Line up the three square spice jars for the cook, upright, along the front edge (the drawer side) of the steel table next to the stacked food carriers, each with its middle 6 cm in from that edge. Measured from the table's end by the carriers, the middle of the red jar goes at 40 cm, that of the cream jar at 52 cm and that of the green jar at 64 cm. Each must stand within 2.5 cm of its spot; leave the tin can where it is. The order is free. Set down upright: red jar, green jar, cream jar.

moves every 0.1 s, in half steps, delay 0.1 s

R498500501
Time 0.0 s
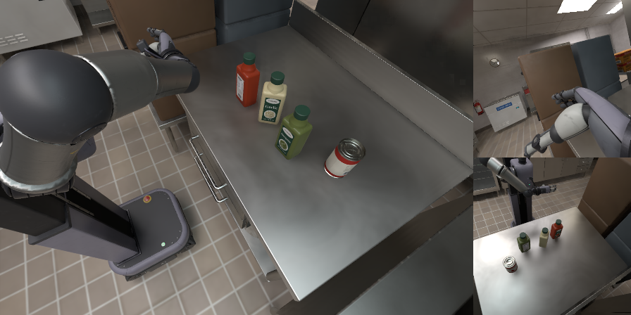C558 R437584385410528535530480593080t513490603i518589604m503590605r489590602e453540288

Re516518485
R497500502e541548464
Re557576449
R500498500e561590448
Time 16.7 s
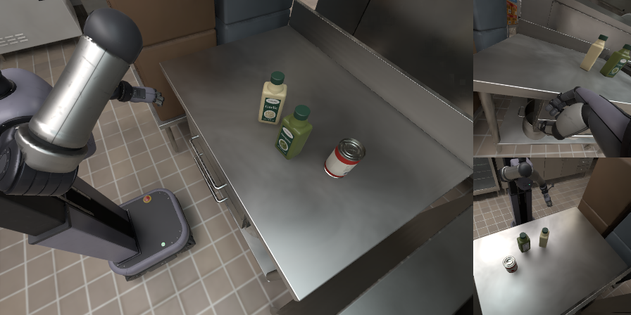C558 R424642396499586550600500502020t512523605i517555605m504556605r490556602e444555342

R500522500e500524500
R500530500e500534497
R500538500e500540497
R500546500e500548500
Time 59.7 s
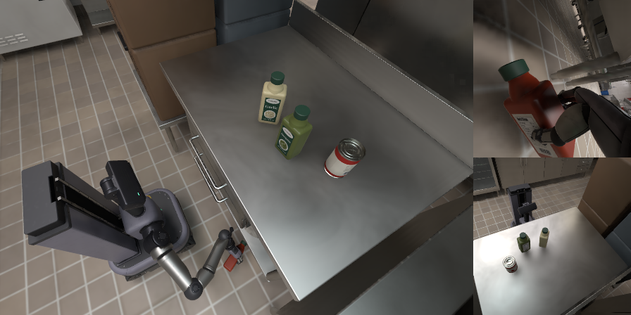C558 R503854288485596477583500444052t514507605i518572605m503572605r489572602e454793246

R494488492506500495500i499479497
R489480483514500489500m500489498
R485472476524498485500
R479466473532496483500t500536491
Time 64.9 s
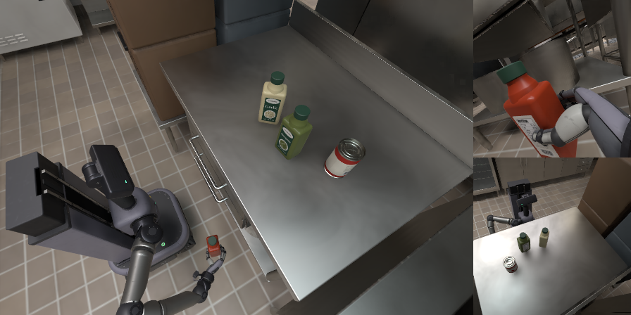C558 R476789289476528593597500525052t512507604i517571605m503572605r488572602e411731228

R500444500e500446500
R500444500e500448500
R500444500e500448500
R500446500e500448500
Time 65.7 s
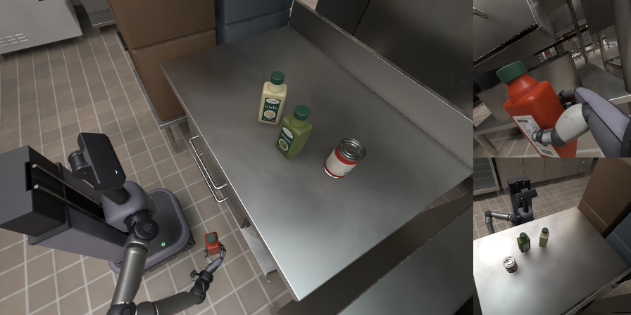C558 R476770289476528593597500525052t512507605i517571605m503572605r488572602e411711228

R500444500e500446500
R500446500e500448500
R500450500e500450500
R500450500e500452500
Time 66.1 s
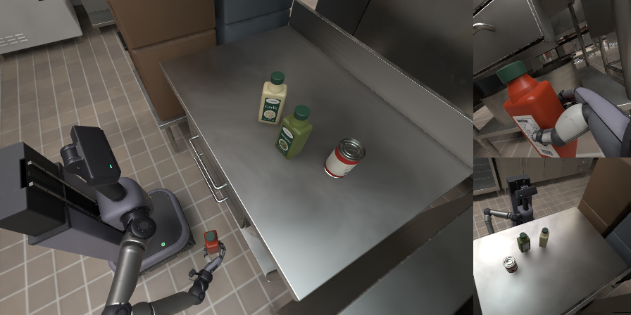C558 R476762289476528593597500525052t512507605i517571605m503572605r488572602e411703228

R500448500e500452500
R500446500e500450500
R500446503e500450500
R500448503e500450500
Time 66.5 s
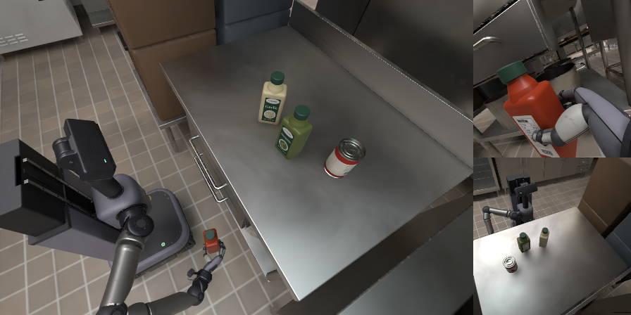C558 R476753289476528593597500525052t512507605i517571605m503572605r488572602e411695228

R500450503e500452500
R500450500e500452500
R500450500e500452500
R500452500e500452500
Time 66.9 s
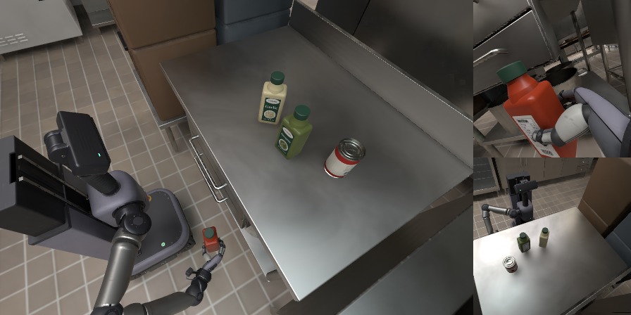C558 R476746289476528593597500525052t512507605i517571605m503572605r488572602e411687228

R500452500e500454500
R498452501e499454498
R498448501e499450498
R498444501e500446500
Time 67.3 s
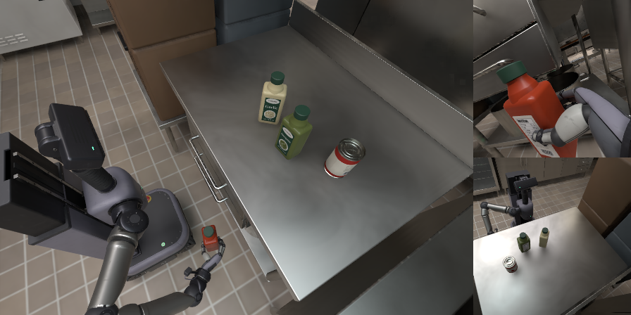C558 R476738289476528593597500525052t512507605i517571605m503572605r488572602e411679228

R501444502e500446500
R501444502e500448500
R500444500e500448500
R500446500e500448500
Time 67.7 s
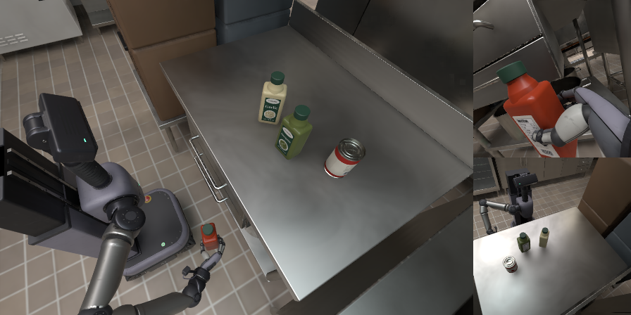C558 R476729289476528593597500525052t512507605i517571605m503572605r488572602e411671228

R498448501e500450500
R498456501e502454499
R500462503e506458498
R501472502e506470498
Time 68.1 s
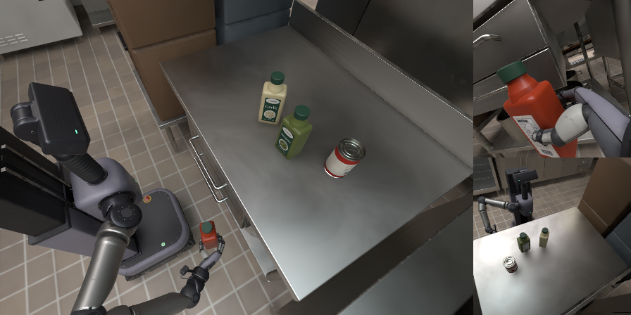C558 R476723289476528593597500525052t512507605i517571605m503572605r488572602e411664228

R501480502e504480499
Rt505535491r501494500
R498492501
hold
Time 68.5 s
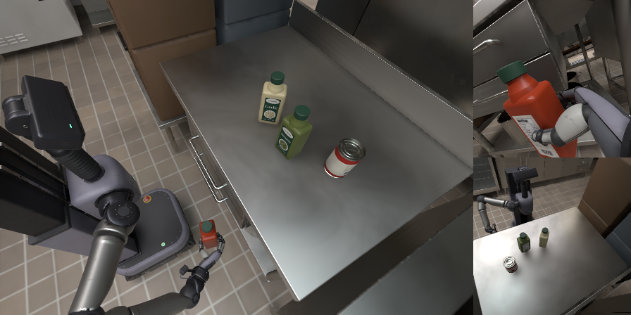C558 R476720289476528593597500525052t513507605i517572605m503572605r489572602e412661227

hold
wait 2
R500492500t502534492
R500486500e500488500
R498476501e500480500
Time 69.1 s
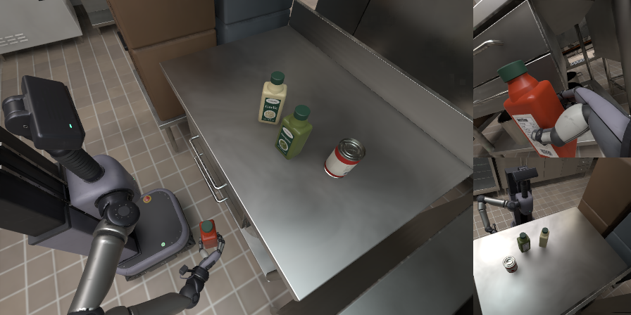C558 R476719289476528593597500525052t513507604i517572605m503572605r489572602e411660228

R500468503e500470500
R500460503e500462500
R501452502e500456500
R500444500e497448500
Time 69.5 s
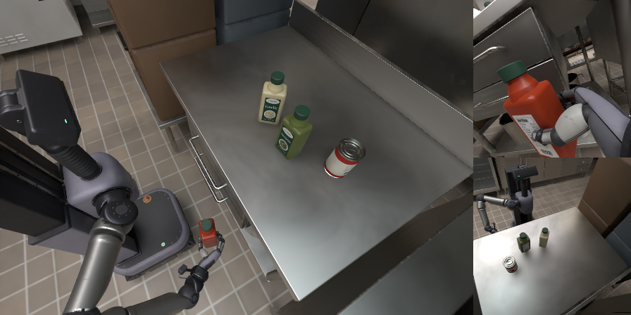C558 R476715289476528593597500525052t513507604i517572605m503572605r489572602e411656228

R500436500e496444501
R498434501e496442501
R498438501e496442501
R498442501e497446500
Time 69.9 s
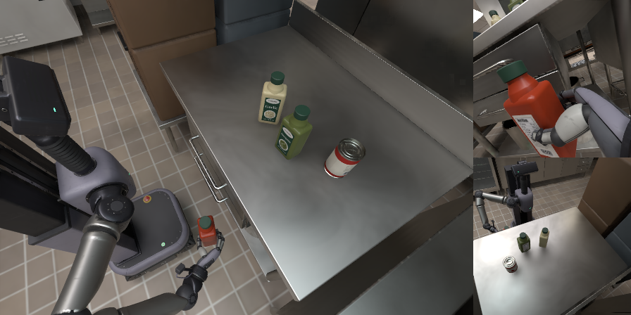C558 R476704289476528593597500525052t513507604i517572605m503572605r489572602e411645228

R500442500e498446501
R501448502e500450500
R501450502e500452500
R500452503e500454500
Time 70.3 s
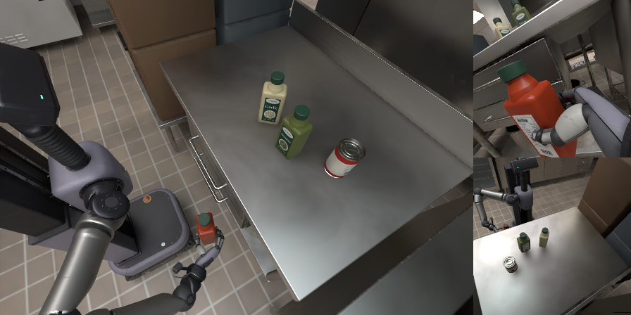C558 R476696289476528593597500525052t513507604i517572605m503572605r489572602e411638228

R498450501e499454498
R498446501e499448498
R498442501e500444500
R500442500e500444500
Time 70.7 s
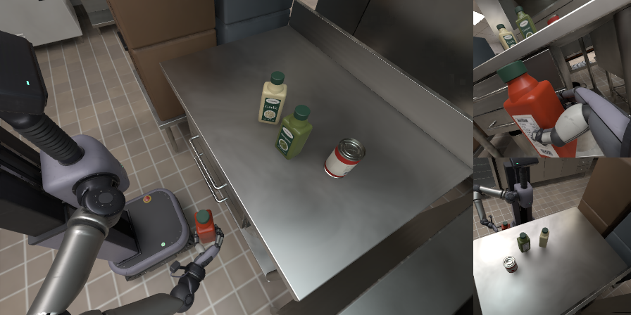C558 R476688289476528593597500525052t513507604i517572605m503572605r489572602e411631228

R501444502e500446500
R501446502e500448500
R500450503e500452500
R498452501e500454500
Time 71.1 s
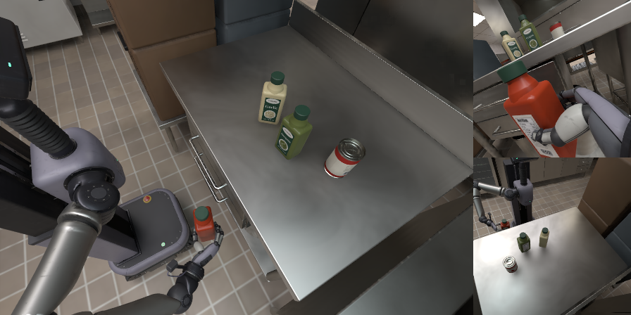C558 R476678289476528593597500525052t513507604i517572605m503572605r489572602e411620228

R498450501e499454498
R498444501e499448498
R500442503e500444500
R500444503e500446500
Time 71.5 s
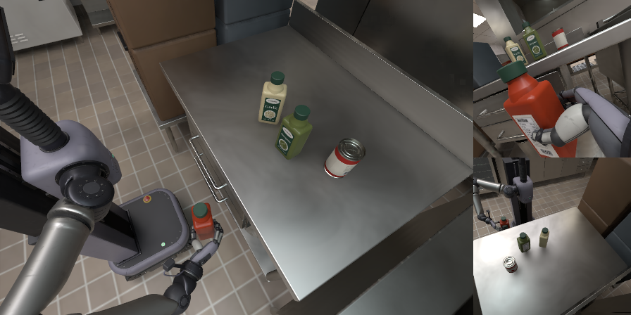C558 R476670289476528593597500525052t513507604i517572605m503572605r489572602e411611228

R500444503e500448500
R500444500e500448500
R500446500e500446500
R498446501e500448500
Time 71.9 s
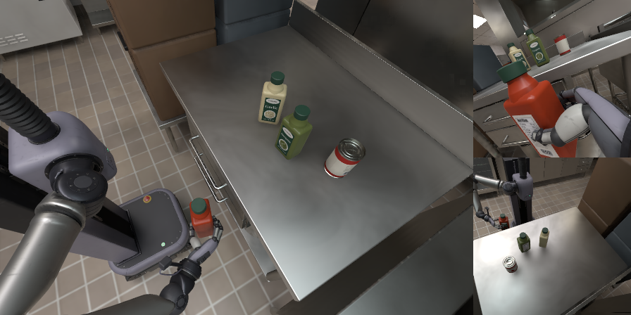C558 R476661289476528593597500525052t513507604i517572605m503572605r489572602e411603228

R500448503e500448500
R500448503e500450500
R500448503e500450500
R498448501e500450500
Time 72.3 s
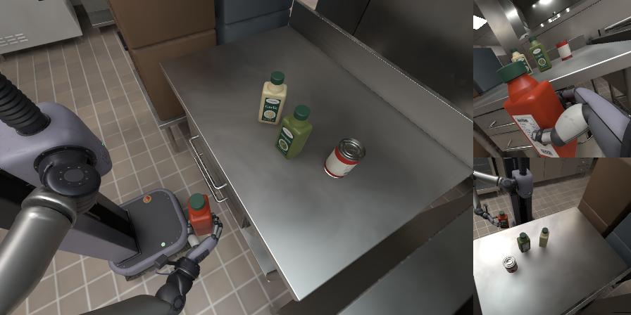C558 R476653289476528593597500525052t513507604i517572605m503572605r489572602e411595228

R498446501e499450498
R498444501e500448500
R501444502e500448500
R500448503e502450499
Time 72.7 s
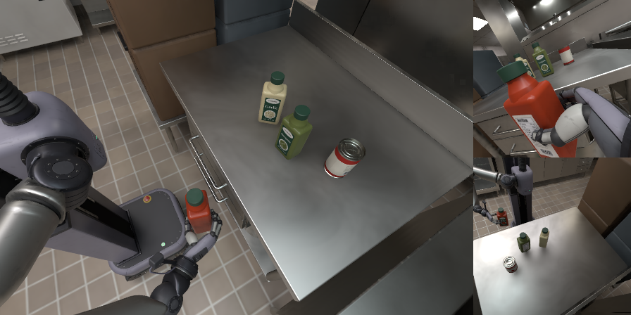C558 R476645289476528593597500525052t513507604i517572605m503572605r489572602e411586228

R500444503e500446500
R498444501e500446500
R498444501e500446500
R498444501e500446500
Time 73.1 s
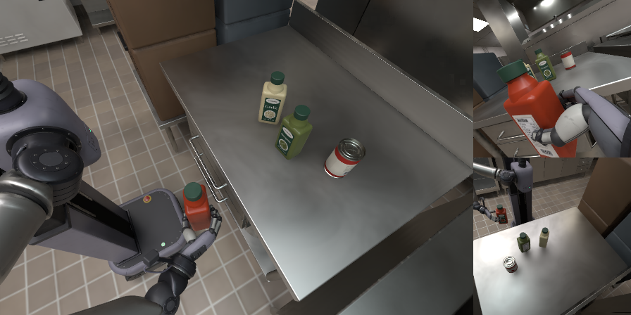C558 R476637289476528593597500525052t513507604i517572605m503572605r489572602e411580228

R500444503e500446500
R500446503e500448500
R500450503e502452499
R500454503e504452499
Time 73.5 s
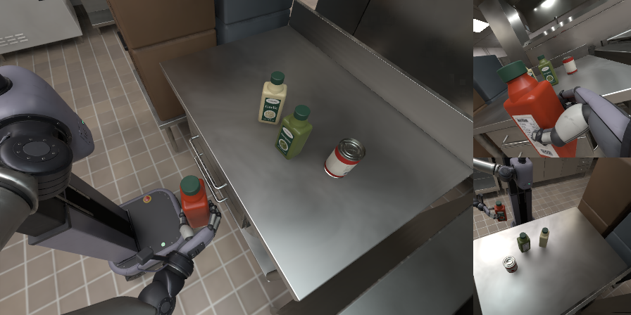C558 R476629289476528593597500525052t513507604i517572605m503572605r489572602e411571228

R500462500e506458498
R498470501e504468499
R500480503e502482499
R500488503e500490500
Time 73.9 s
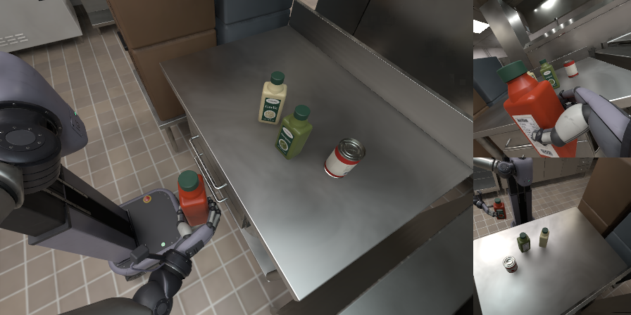C558 R476623289476528593597500525052t513507604i517572605m503572605r489572602e411564228

hold
hold
R506492515
R515488529500498500500
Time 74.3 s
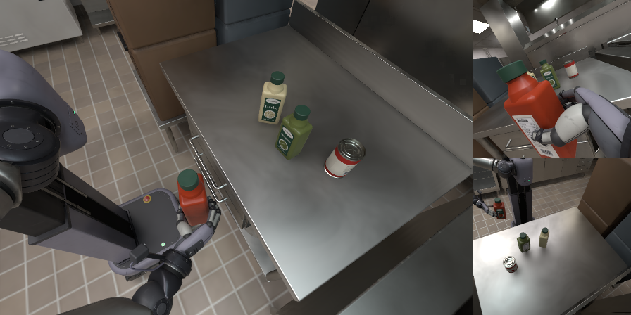C558 R476622289476528593597500525052t513507604i517572605m503572605r489572602e412563227

R527482555502496499500
R536482578502494499500t501534492i499481498
R542482599503492500500
R542484611503492500500
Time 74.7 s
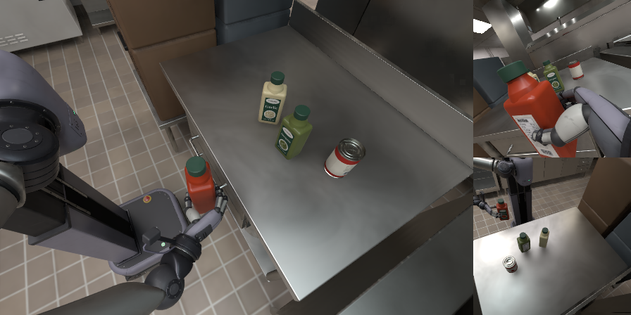C558 R482620300473527592596500528052t512507604i517572606m503572605r489572602e418566227

R535486619503492500500
R528488622502492499500t503535491i501479497m501489498
R520492625502490499500
R516494626502490499500
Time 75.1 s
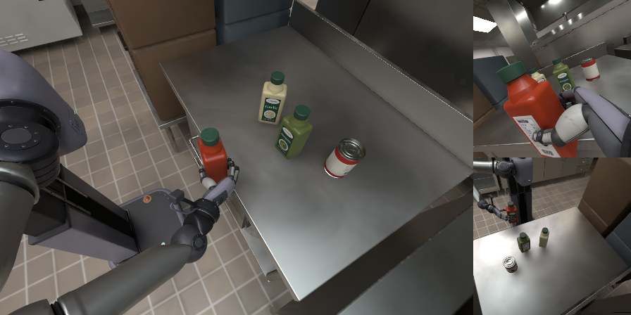C558 R487619319468526591594499533052t511507604i517572606m503572605r489572602e430574230

R508496627503490500500
R503498626503490500500
R494500625503490500500
R487500625503490500500
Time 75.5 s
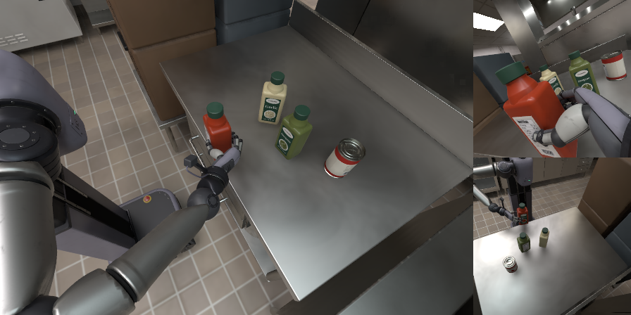C558 R489619340462525589592499539052t511507604i517571606m503572605r489572602e444582236

R480502626502490499500t505535491i499480497r500494500
R473504623502490499500
R466508621502492499500
R461510617503492500500
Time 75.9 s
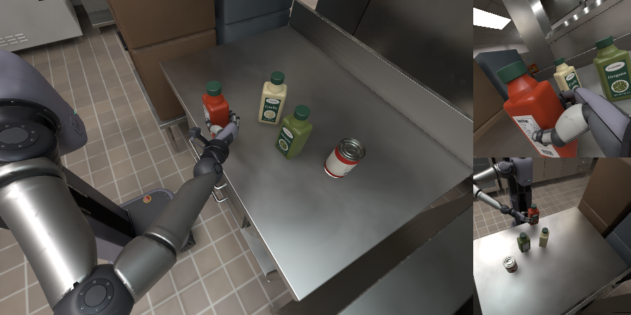C558 R485620360457524587590498544052t513507604i516572605m503572605r489572602e455590246

R458516610503494500500
R457520598
R464526572
R475530547500500500500
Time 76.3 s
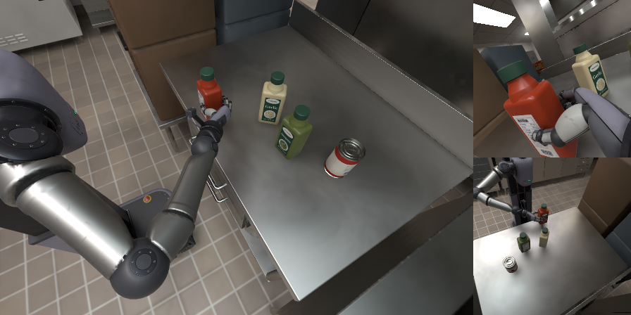C558 R479624377455523586588498547052t513507604i516572605m503572605r489572602e460604257

R485528524
R491522512
R495514504
hold
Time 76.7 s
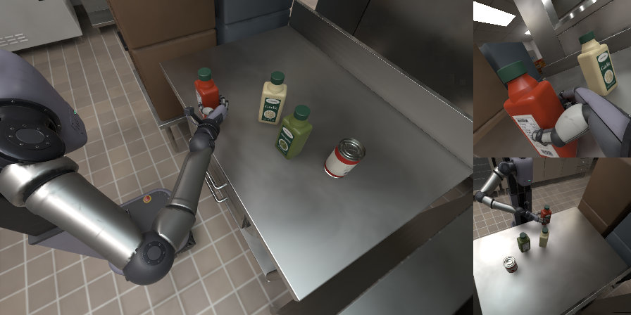C558 R478628380455523586588498547052t513507604i516572605m503572605r489572602e459609259

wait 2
Rt502526495i500485498m501492499r500496500
Rt500509500i500495500m500497500r500499500
Rt500499500i500501500m500501500r500501500
Rt500498500i500502500m500502500r500502500
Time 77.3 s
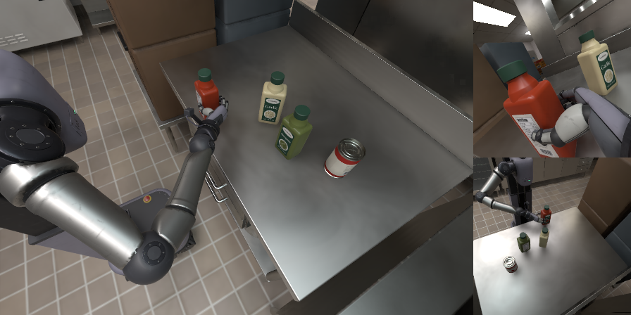C558 R478628379455523586588498547053t514506604i517572605m504572605r489572602e459609259

Rt500497500i500503500m500503500r500503500
Rt500497500i499504500m500504500r500504500
R498500501t499488499i500512500m500511500r500510500
Rt499489500i500512500m500511500r500510500
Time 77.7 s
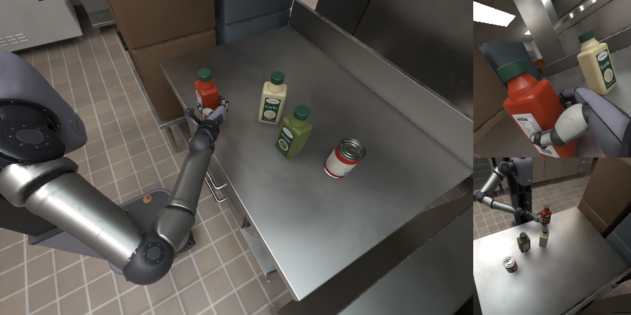C558 R477629379455523586588498547061t514503604i517577606m503576605r489576602e459609259

Rt499492500i501506500m500506500r501507500
Rt500498500i501499500
Rt500501500
Ri500499500
hold
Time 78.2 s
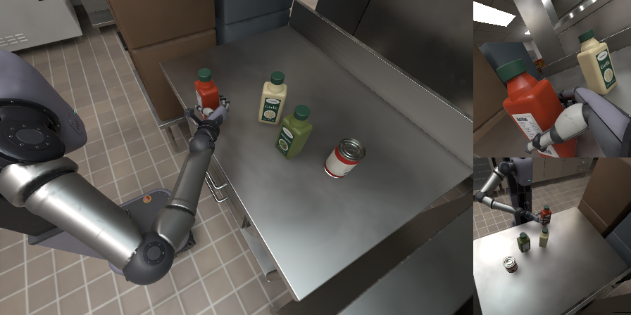C558 R478629379455523586588498547078t513494604i518584605m503585605r490585603e459609259

hold
R499498498
R506496488
R515490474499500498500
R528474451496504498500
R539456435490508497500
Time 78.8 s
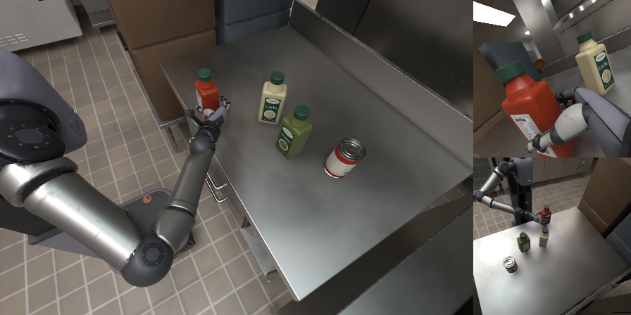C558 R479628377455523586588498547078t513494604i517584605m503585605r490585602e460605257

R546440428483516498500
R547428429480520497500
R546424435476526498500
R547422439473532498500
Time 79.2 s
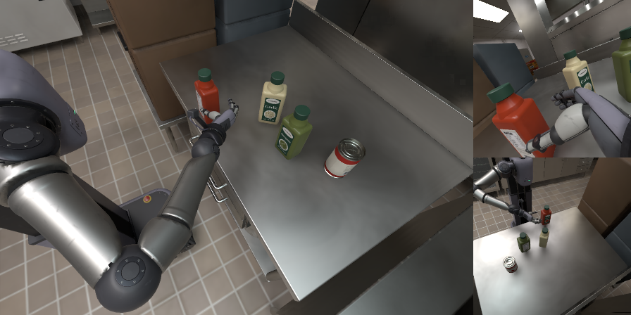C558 R486620367461530587591500541078t513494604i517584605m503585605r490585602e459593250

R546424445472536499500
R545426451472538499500
R545432456471538502500
R544436462471540502500
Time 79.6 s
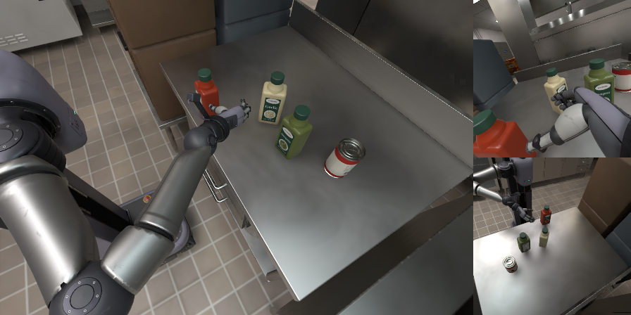C558 R494608357478544587597505522078t513494604i517584605m503585605r490585602e454583244

R543442465471540502500
R544446469473540501500
R545452471473540501500
R547456472474542502500
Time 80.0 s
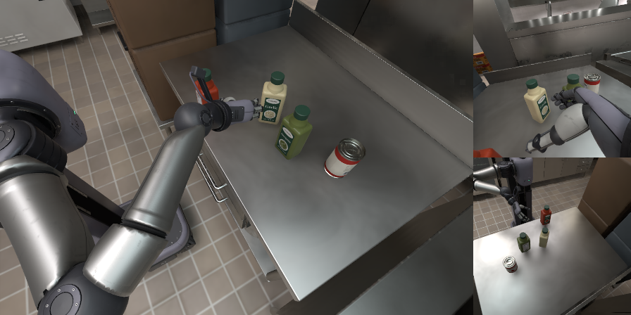C558 R502599350497558582600508498078t513494604i517584605m503585605r490585602e454580244

R549458475474542502500
R552462476474542502500
R553466477472542503500
R554470479472542503500
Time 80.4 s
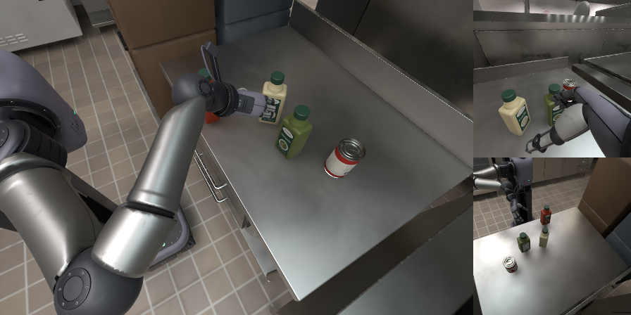C558 R511593345514569571596507474078t513494604i517584605m503585605r490585602e459577249

R559474482474542505500
R564480484475542504500
R569488488476542505500
R574498494476538505500
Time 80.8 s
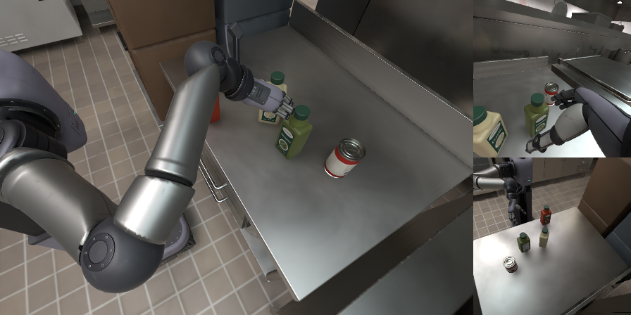C558 R522589341527579555587504451078t513494604i517584605m503585605r490585602e465572259

R570504500479532506500
R558512504485524504500
R541510504490514503500
hold
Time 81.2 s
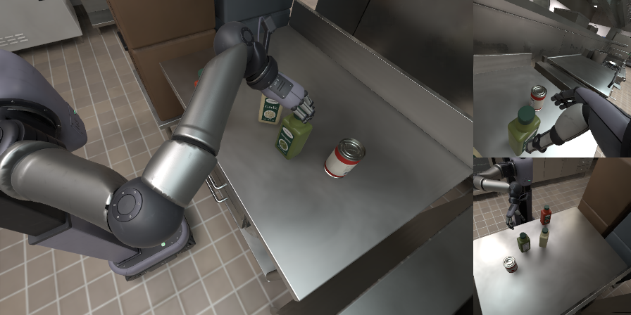C558 R535590339533586539575501434078t513494604i517584605m503585605r490585602e471569271

R507502502
hold
hold
hold
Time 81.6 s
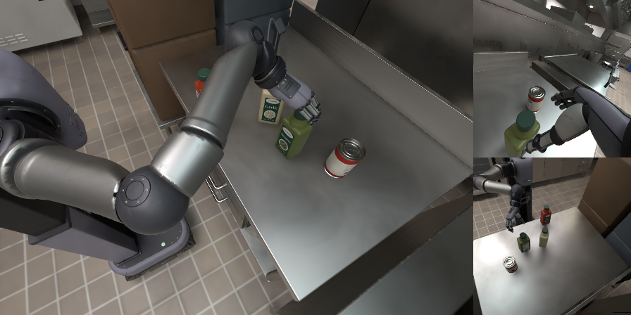C558 R537591340533587537574500433078t513494604i517584605m503585605r490585602e472569273

hold
hold
R496498501
R494498502
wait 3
R502508506t500505500i500496500m500496500r500497500
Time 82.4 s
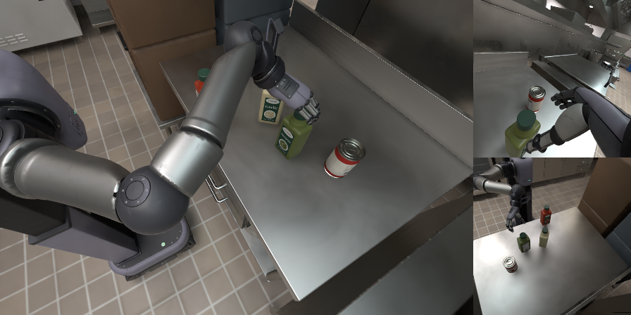C558 R536591340533587537574500433078t513494604i517584605m503585605r490585602e472569273

R508520511t500506500i500495500m500495500r500496500
R515540519t500506500i500495500
R521552524t500504501i500498500m500499500r500495500
R523558527t500516501i500492501m500495500
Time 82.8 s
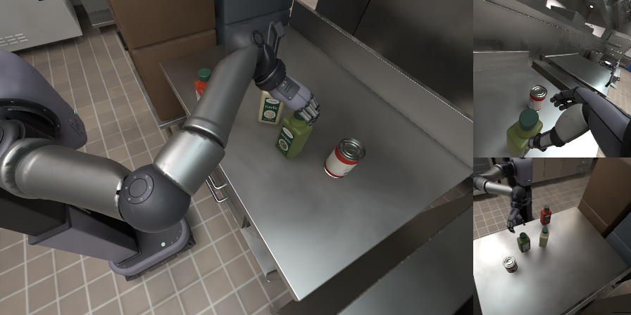C558 R537594341533587537574500433068t513499604i517580605m503580605r490582602e472570274

R521558527t500506500i500498500m500499500
R517548522t500513500i500494501m500496500
R511536517t500492499i500503499m500501500
R506518511m499500500
